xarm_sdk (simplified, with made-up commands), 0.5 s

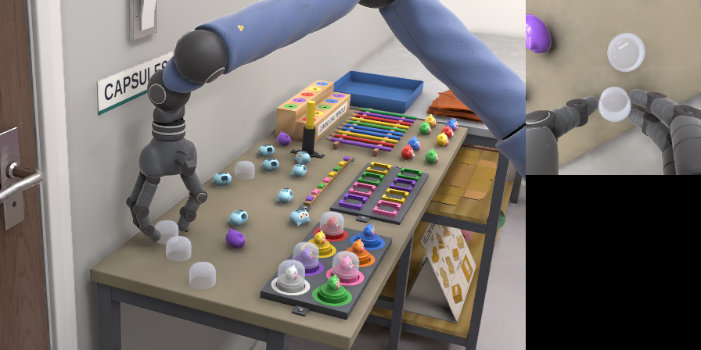R 671 -755 810, 1 0 -100, 97 -25 1, 41, tips 0 -33 177, 15 31 178, -15 31 178. Base. Camera 1520 265 1452, -68 -63 -37, -69 72 5
arm.set_servo_cartesian([670.8, -755.2, 810.4, 179.5, 0.2, 75.6])
arm.set_gripper_position(230)
arm.move_thumb(0.0, -32.5, 176.6)
arm.move_index(15.2, 31.3, 178.0)
arm.move_middle(-15.2, 31.2, 178.3)
base.move(0.0, 0.0, 0.0)

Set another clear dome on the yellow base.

arm.set_servo_cartesian([670.2, -754.1, 821.2, 179.5, 0.1, 75.6])
arm.set_gripper_position(122)
arm.move_thumb(0.0, -22.3, 174.5)
arm.move_index(15.2, 23.1, 177.0)
arm.move_middle(-15.2, 23.3, 176.3)
